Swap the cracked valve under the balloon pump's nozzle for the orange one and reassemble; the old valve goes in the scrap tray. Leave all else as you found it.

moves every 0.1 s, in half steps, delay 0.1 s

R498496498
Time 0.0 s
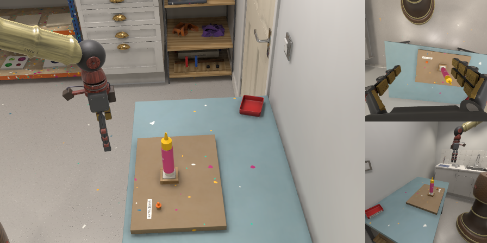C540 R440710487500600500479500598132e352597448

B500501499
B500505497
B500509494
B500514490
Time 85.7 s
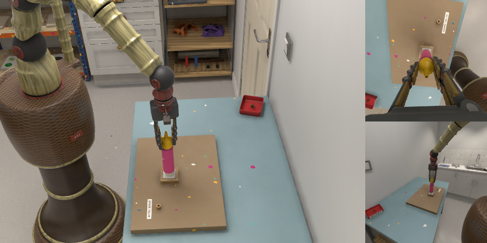C540 R482759531500600500401500490038e409626571

R496498500498616500500
R496498500498614498500
R498498500500614498500
R498498500500616500500
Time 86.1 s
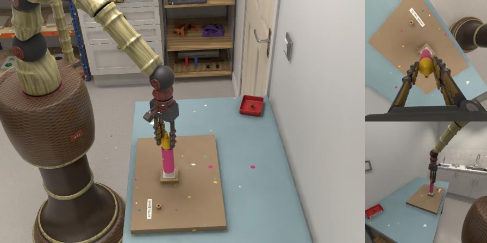C540 R482759531500600500425500567038e409626571

R498498500500616500500
R498498500498616500500
R496498500498616500500
R496498500498616500500
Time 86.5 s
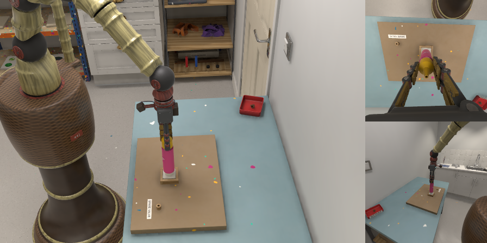C540 R482760531500600500499500600038e410626571

R496498500498614498500
R496498500498614500500
R496498500498616500500
R498498498500616500500
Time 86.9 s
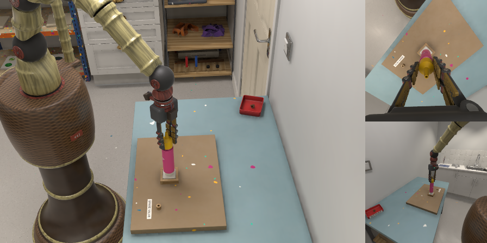C540 R482760532500600500573500568038e409625571

R498498498500614500500
R496498500498614500500
R496498500498616500500
R496498500498616500500
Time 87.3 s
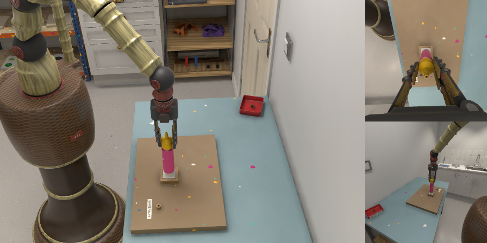C540 R482760531500600500598500481038e409625571

R496498500500616500500
R498498500500616500500
R498498500500616500500
R498498500500614500500
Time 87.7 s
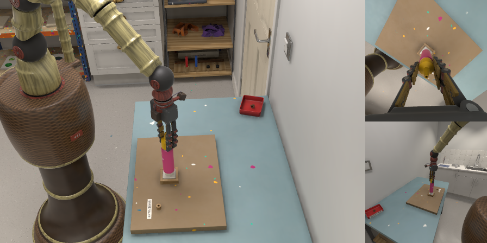C540 R482760531500600500552500414038e410625571

R496498500498614500500
R496498500500608500510
R498498500500570500509
R498496500500528500500
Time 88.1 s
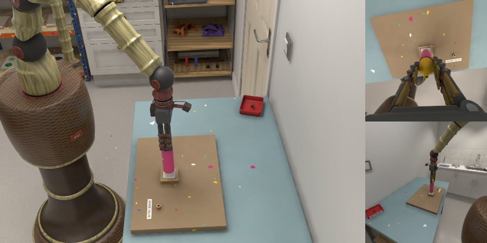C540 R482760531500600500484500401038e410625571

hold
R496496500
hold
hold
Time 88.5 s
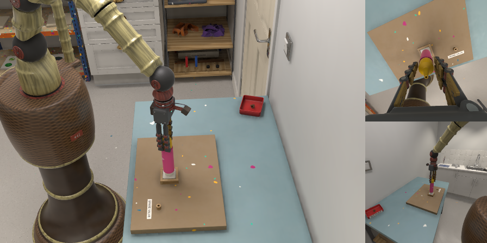C540 R482760531500600500472500404047e410625571

hold
R498496500500454500500
R498496500500408500500
R498496500500386500500
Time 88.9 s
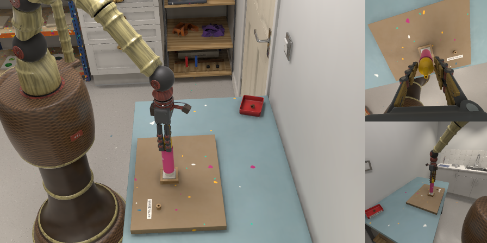C540 R482760531500600500503500400047e410625571

R496496500500386500500
R496496500502386500500
R496496500502386500500
R496498500500386500500
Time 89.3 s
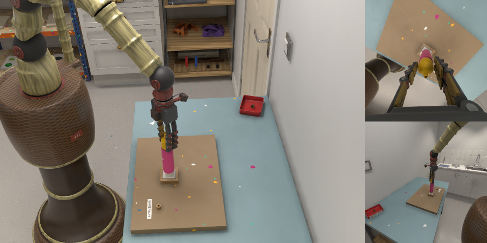C540 R482760531500600500568500427047e410625571

R496498500500386500500
R496496500502386500500
R498496500502386500500
R498496500500386500500
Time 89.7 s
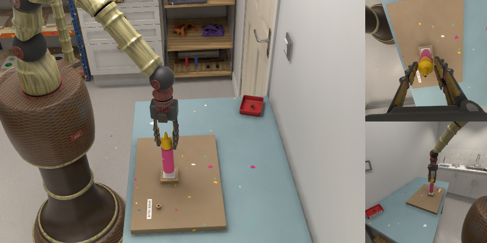C540 R482760531500600500599500511047e410625571

R496498500500386500500
R496496500500386500500
R496496500502386500500
R498496500502386500500
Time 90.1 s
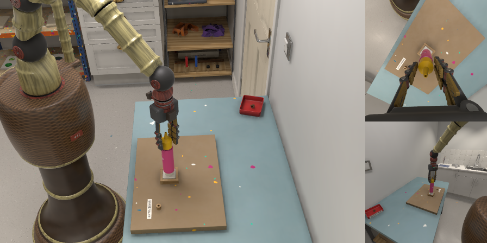C540 R482760531500600500567500574047e410625571

R496498500500386500500
R498498500500386500500
R496496500500386500500
R498496500502386500500
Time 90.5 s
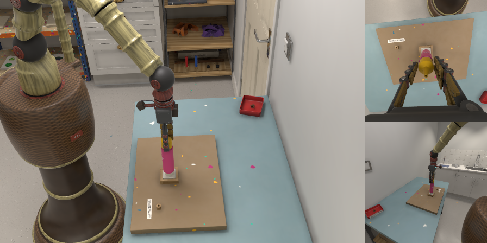C540 R482760531500600500491500600047e410625571

R496496500502386500500
R498496498500386498500
R498496498500386498500
R496496500500386500500
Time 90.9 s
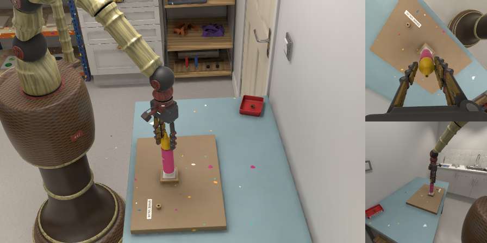C540 R482760531500600500415500552047e410624571

R496498502500386500500
R498498502500386500500
R498496500502386500500
R496496500502386500500
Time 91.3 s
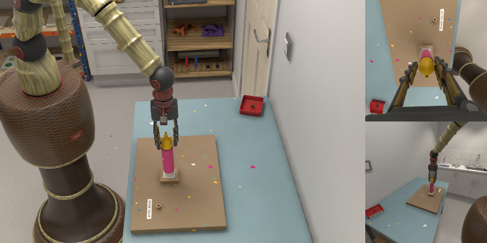C540 R482760531500600500401500483047e411624571

R496496500500392500481
R496496500500426500500
R496496500500462500500
hold
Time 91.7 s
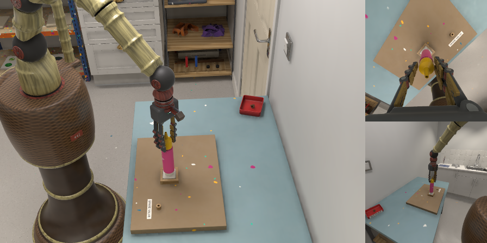C540 R482760531499600500432500426044e411624571

R496498500500496498500
Re494528502
hold
hold
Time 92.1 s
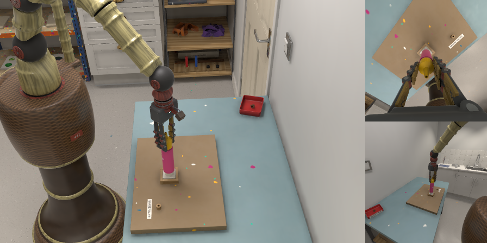C540 R482760531500600500434500425038e410624571

R498496500
Re500524500
Re500524502
hold
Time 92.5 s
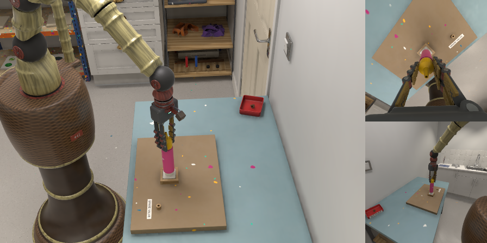C540 R482760531500600500434500425038e409626571

hold
hold
R498496500500546500500
R496496500500594500500
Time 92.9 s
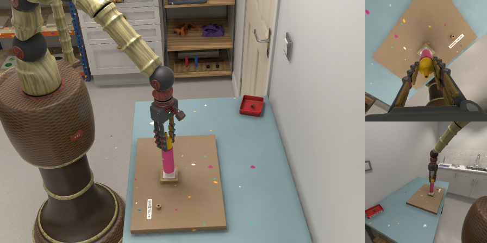C540 R482760531500600500432500427038e409626572

R496498500500614500500
R496498500500614500500
R498498500500616500500
R498498500500616500500
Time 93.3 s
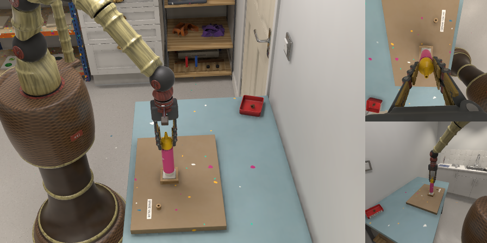C540 R482760531500600500400500499038e409626571

R498498500500616500500
R496498500498616498500
R496498500498616498500
R498498500498616498500
